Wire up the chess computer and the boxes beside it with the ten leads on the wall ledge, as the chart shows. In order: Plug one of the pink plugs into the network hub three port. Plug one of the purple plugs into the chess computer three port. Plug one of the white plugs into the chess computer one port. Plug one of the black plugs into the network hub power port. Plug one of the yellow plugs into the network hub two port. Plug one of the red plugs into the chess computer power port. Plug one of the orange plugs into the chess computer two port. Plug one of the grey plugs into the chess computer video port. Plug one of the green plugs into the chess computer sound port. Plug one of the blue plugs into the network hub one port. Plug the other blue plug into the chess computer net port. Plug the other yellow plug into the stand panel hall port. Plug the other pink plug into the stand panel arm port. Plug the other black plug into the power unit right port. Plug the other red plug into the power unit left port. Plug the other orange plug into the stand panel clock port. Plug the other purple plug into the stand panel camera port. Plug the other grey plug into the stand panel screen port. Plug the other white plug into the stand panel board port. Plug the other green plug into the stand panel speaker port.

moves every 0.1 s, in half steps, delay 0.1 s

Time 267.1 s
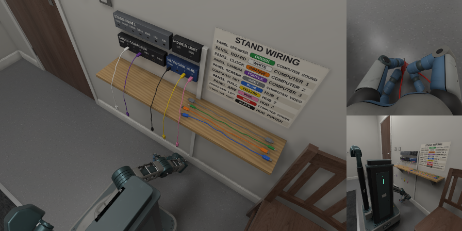C553 R464916449428567517562552558026t500486657i521500624m500531661r475500654e489824400

Re509498495
Rr501500502
R502500499
hold
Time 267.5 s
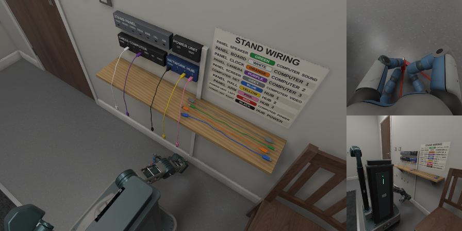C553 R464916448428567517562552558020t500486657i521500624m500525658r476500656e490824399

hold
hold
Rm500493500r506500500
hold
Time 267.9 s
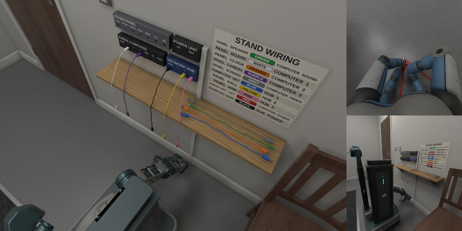C553 R464916448428567517562552558020t500486657i521500624m500525658r476500657e490824399

hold
hold
hold
hold
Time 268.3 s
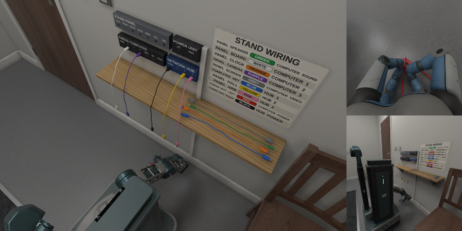C553 R464916448428567517562552558013t500486657i521500624m500518658r481500657e490824399

hold
hold
hold
hold
R499502498
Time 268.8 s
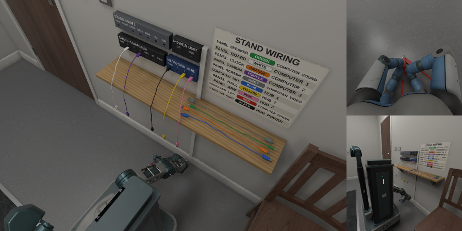C553 R464916448428567517562552558013t500486657i521500624m500518658r482500657e490824399

R496504498
R497504500
hold
hold
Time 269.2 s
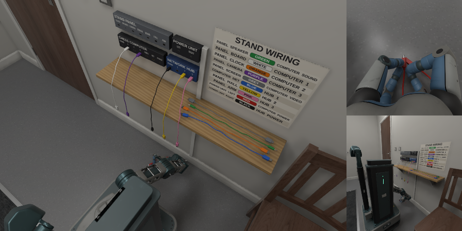C553 R463917448428567517562552558013t500486657i521500624m500518658r482500657e490824399

hold
hold
hold
hold
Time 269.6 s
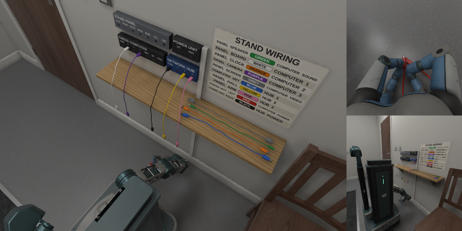C553 R463917448428567517562552558013t500486657i521500624m500518658r482500657e490824399

hold
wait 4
R500500500500502500500
R500502500500504497500
R500502500499506496500
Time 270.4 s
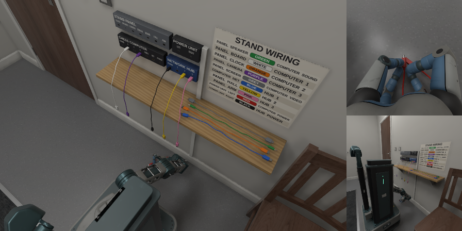C553 R463917448428567518563552557013t500486657i521500624m500518658r482500657e491821400

R500502500
R501502502499504498500
hold
R500500500
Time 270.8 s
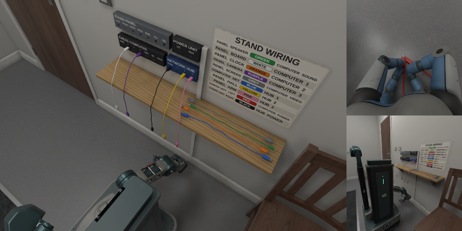C553 R464917448430569519566551555013t500486657i521500624m500518658r482500657e492818401

hold
Rm500494500r506500500
Rm500493500
Rm500493499r506500500
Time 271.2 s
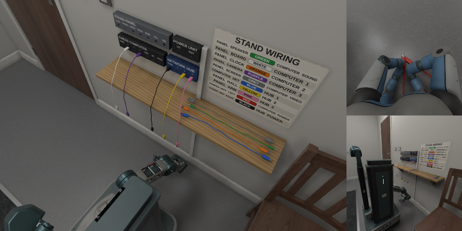C553 R464917448430569520566551555011t500486657i521500624m500516658r484500657e493818401

Rm500491497r506500500
Rm500489496
Rm500490496r507500499
Rr509500497
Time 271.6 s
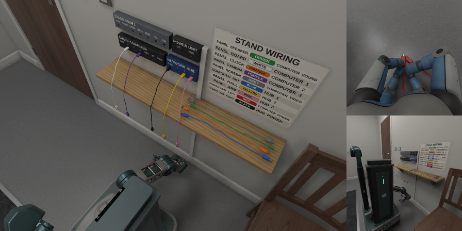C553 R464917448430569520566551555008t500486657i521500624m500513659r485500660e493818401

Rm500492496
hold
hold
Rm500506500r494500500
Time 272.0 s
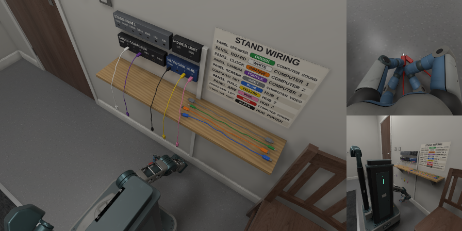C553 R464917448430569520566551555008t500486657i521500624m500512659r486500660e493818401

hold
Rm500506500r494500500
Rm500504500r494500500
Rm500501500r496500499
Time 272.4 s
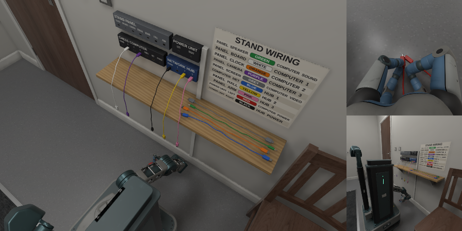C553 R464917448430569520566551555013t500486657i521500624m500517659r481500660e493818401

Rm500499500r495500499
Rr497500499
Rr502500498
Rm500499500r506500497
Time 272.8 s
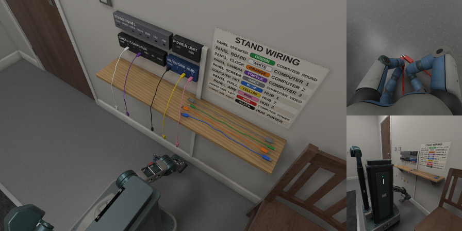C553 R464917448430569520566551555013t500486657i521500624m500518659r478500658e493818401

Rr506500499
Rm500500499r503500500
Rr500500501
hold
hold
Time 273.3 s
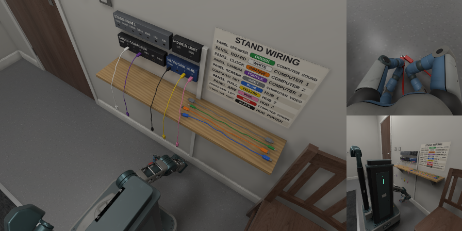C553 R464917448430569520566551555013t500486657i521500624m500518658r482500657e493818401

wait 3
R500502500
R500504500500500497500
R500504500
R502504499499500498500
R502504499499500498500
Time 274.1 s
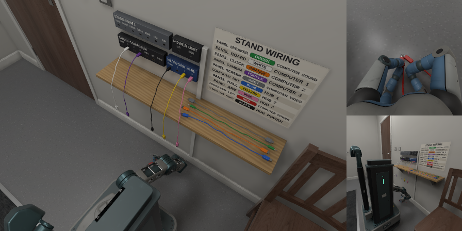C553 R464918448431570520567550555012t500486657i521500624m500517658r482500657e493817402

Rm500502500r499500501
Rm500503500
Rm500505501r497500502
Rm500494500r506500500
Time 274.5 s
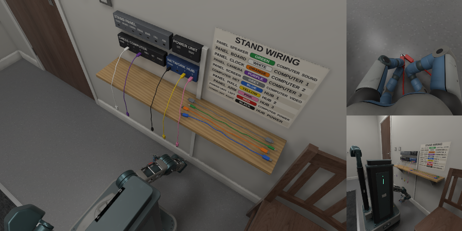C553 R464918448431570519567550555012t500486657i521500624m500517657r484500657e493817402

hold
hold
hold
Rm500497499r503500499
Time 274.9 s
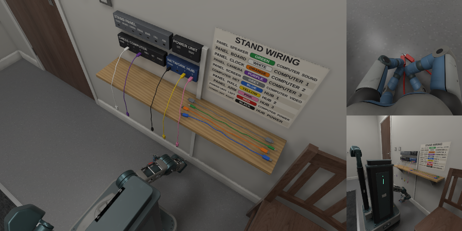C553 R464919448431570519567550555008t500486657i521500624m500513658r487500658e492817402

Rm500496499r504500499
hold
Rm500495499r505500499
hold
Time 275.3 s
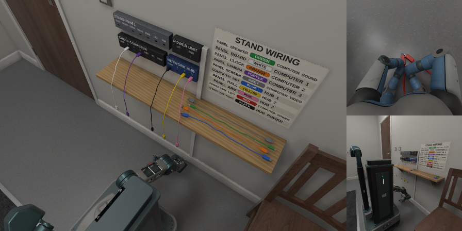C553 R464919448432570519567550555008t500486657i521500624m500512659r488500659e492817402

Rm500495499r505500499
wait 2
R497500497
R495500491
R496502485
R495500481
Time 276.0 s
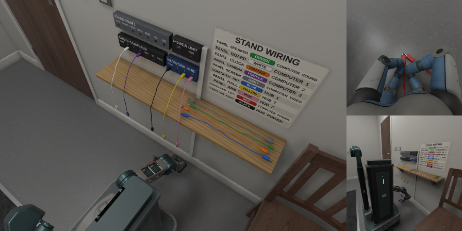C553 R463918447432570520567550555008t500486657i521500624m500512659r488500659e494815402

R495500481499500498500
R497500487
hold
Rr505500499
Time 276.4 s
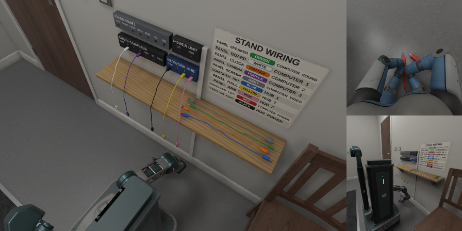C553 R462918444432571519567550554007t500486657i521500624m500512659r488500659e495812402

hold
Rr506500499
hold
R499498498m500495498r505500498
R497492500m500494498
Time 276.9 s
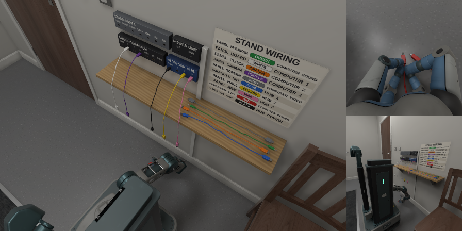C553 R463918443432571519567550554008t500486657i521500624m500512659r489500661e495812402

R498486501500500497500r505501498
R501482502m500494499r505501498
R500484500
R500488500499498498500r506500499
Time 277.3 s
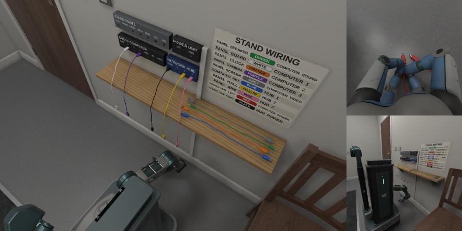C553 R463915444433572520568549554007t500486657i521500624m500512660r489500661e496808403

Rm500495498
hold
hold
hold
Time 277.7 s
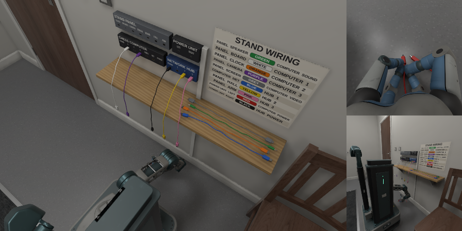C553 R462914444433572518568549555007t500486657i521500624m500512661r489500662e496806404

Rm500506500r494500501
hold
Rm500506500r494500501
Rm500506500r494500500
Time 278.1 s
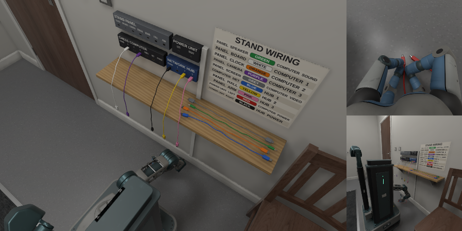C553 R462914444433572518568549555012t500486657i521500624m500517661r484500663e496806404

Rm500506500r494500500
Rm500506500r494500500
Rm500506500r494500500
Rm500506499r494500500
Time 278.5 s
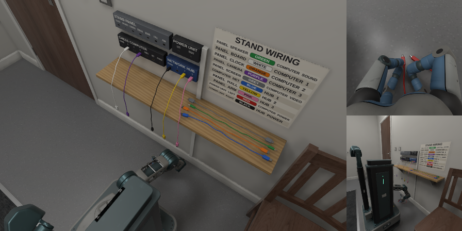C553 R462914444433572518568549555019t500486657i521500624m500524661r478500663e496806404

Rm500504499r494500500
Rm500500498r494500500
Rm500498498r494500499
Rr497500499
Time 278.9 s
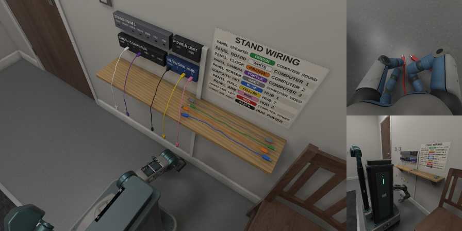C553 R462914444433572518568549555021t500486657i521500624m500526659r471500662e496806404

R497500500r500500498
R488498502501498504500r503500498
R480498504501494507500r504500498
R473500505502492509500r504500497
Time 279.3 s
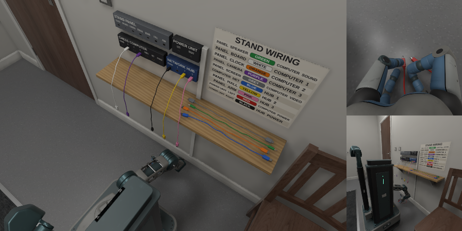C553 R461914444432571518566550556020t500486657i521500624m500525658r471500660e495806404

R468502506503492510500r504500497
R477510504502494509500
R490518501
R500518500
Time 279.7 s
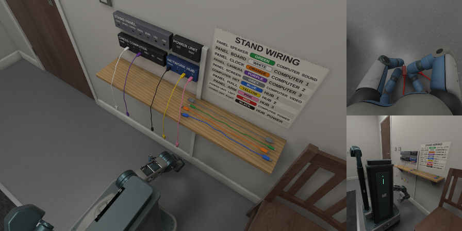C553 R455916445427566515560553560020t500486657i521500624m500525658r476500657e492815404

R498514501
R500510500
R499508498
Rm500502501r498500501
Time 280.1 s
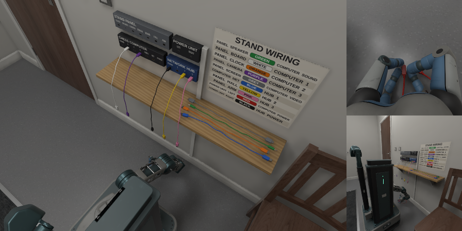C553 R456918445427566515560553560018t500486657i521500624m500522657r477500656e491817403

R499506498m500504502r496500503
Rm500506502r495500503
Rm500508503
Rm500494500r506500500
Rm500490497r512500495
Rm500491497
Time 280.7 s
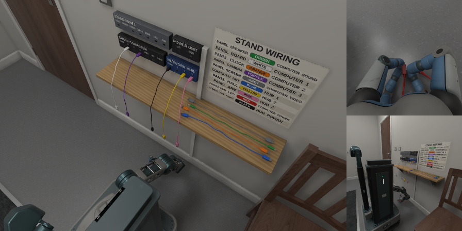C553 R456918445427566515560553560014t500486657i521500624m500519657r481500657e491818403

Rm499496498r508500496
Rm499496499r507501497
Rm499497499r507501497
Rm499497499
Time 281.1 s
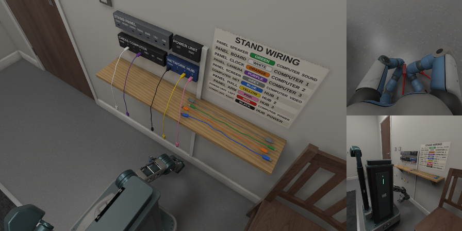C553 R456918445427566516560553560014t500486657i521500624m500519657r482500656e491818403

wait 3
R499494498
R498484501
R501478510500506500500
R503476519500514500500r508500497
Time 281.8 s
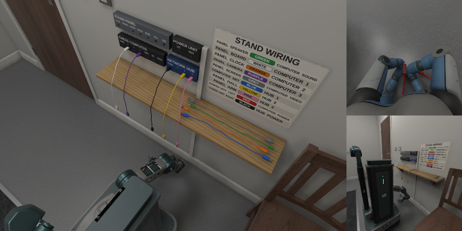C553 R456916445427566516561553559015t500486657i521500624m500520657r482500656e492814404

R505484535500526500500m500495498
R507494546500534500500r508500497
R505502537500530500500
R504506523500522500500m500494497
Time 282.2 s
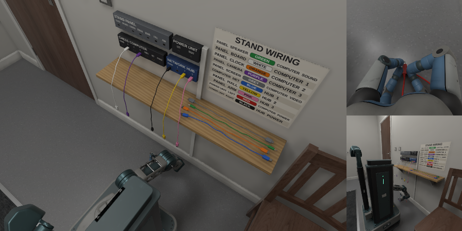C553 R456914452430566528570553548016t500486657i521500624m500521657r483500656e492810406

R499508508500512500500
R498508501
R499506498502502499500
hold
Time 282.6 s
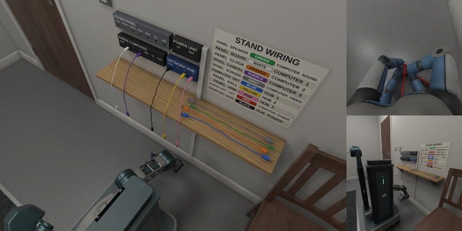C553 R457915455434566535574553541016t500486657i521500624m500521657r483500656e492811406

hold
Rm500506500r494500499
Rm500506499
Rm500506499r494500499
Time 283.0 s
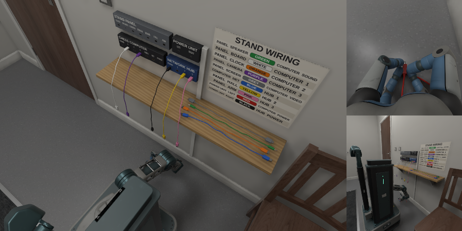C553 R457915455434566535575553541017t500486657i521500624m500522656r481500656e492811406

Rm500508500r494500499
Rm500508502r494500499
Rm500505503r492500500
Rm500498502r489500503
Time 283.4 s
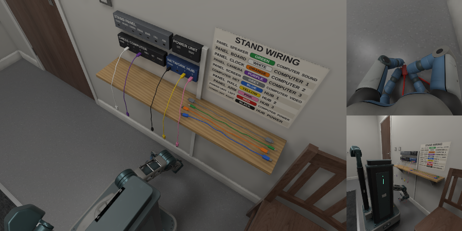C553 R457915455434567535575553541024t500486657i521500624m500529656r478500653e492811406

Rm500494501r488500504
Rm500494501r491500504
Rm500492500r493500503
Rm500492498r495500503
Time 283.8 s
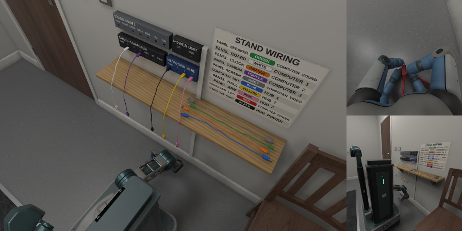C553 R457915455434566535575553541021t500486657i521500624m500525659r475500654e492810406

R499504498m500493496r497500503
Rm500501498r499500503
Rm500504499
Rm500506501r496500503
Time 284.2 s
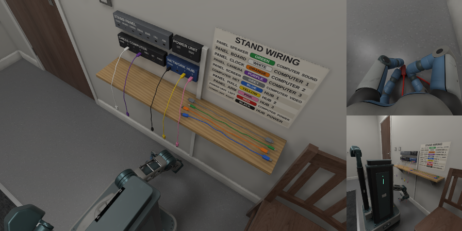C553 R457915455434567535575553540015t500486657i521500624m500520656r477500654e492810406

Rr492500504
Rm500508503r488500504
Rm500510504r486500504
R500500500m500506502
